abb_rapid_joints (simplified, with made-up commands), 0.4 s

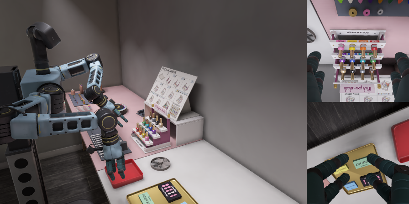R joints 82 126 -88 128 -92 77 112, 265 -505 940, 12 -4 -99, 34 94 0, 28, tips 19 -22 131, 19 22 131, -19 22 131, -19 -22 131. L joints 108 -2 -107 113 -114 85 -149, 398 -70 961, 61 3 -79, -4 100 0, 112, tips 18 66 131, 19 -66 131, -19 -66 131, -19 66 131. Torso joints 683. Base. Camera 108 -1176 1458, 39 86 -33, 91 -42 -1
T_ROB_R: MoveAbsJ [81.9,125.8,-87.6,127.7,-91.6,77.1,112.1], v10, fine, tool0;
T_ROB_R: g_MoveTo 27.8;
T_ROB_R: Set_thumb [18.8,-22.0,131.4];
T_ROB_R: Set_index [18.6,22.0,131.3];
T_ROB_R: Set_middle [-18.6,21.6,131.0];
T_ROB_R: Set_ring [-18.6,-22.0,131.2];
T_ROB_L: MoveAbsJ [107.8,-1.6,-107.0,113.4,-114.3,85.1,-148.7], v10, fine, tool0;
T_ROB_L: g_MoveTo 111.7;
T_ROB_L: Set_thumb [18.3,66.4,131.0];
T_ROB_L: Set_index [18.6,-66.2,131.3];
T_ROB_L: Set_middle [-18.6,-66.3,131.1];
T_ROB_L: Set_ring [-18.6,65.8,131.2];
Set_torso [683.2];
Set_base [0.0,0.0,0.0];

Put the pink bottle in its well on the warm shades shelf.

Stop;
